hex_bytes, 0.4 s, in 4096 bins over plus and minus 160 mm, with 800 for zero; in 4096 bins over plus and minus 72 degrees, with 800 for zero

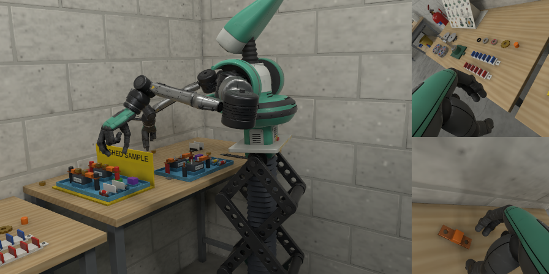R -318 445 1946, 1 100 0, -23 0 97, 49, tips 15 15 124, 24 78 125, 6 79 125, -10 40 66, -22 39 59. L -290 279 1179, 0 100 0, 92 0 38, 36, tips 15 -21 125, 23 -72 126, 7 -72 126, -10 -40 66, -22 -39 59. Base. Camera 502, -1 20 98, 100 3 0

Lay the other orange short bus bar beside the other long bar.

9008C08917FF7F97897F0800800800800800800800800800800800800800800800800800800800800800A05800800800800800800800800800800800800800800800800800800
